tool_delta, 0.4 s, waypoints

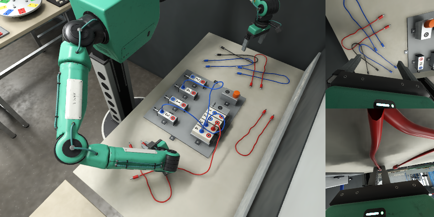R -90 941 440, -55 58 61, -74 0 -67, 11. L 472 746 928, -1 100 0, -86 -1 -51, 110. Base. Camera 956, 0 82 57, 100 1 0

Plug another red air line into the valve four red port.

R401465404479539478489 L500500500 B500500500
